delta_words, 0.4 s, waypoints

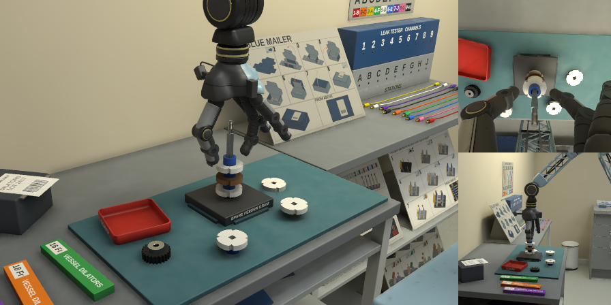R 9 372 920, 0 100 0, 77 0 64, 59, tips 0 -42 176, 30 124 157, 0 40 178, -30 125 157. Camera 505, 1 38 92, 100 -2 0

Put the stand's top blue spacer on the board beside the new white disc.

R right 1 down 3 close 28t500515500i500499500m500484500r500500500
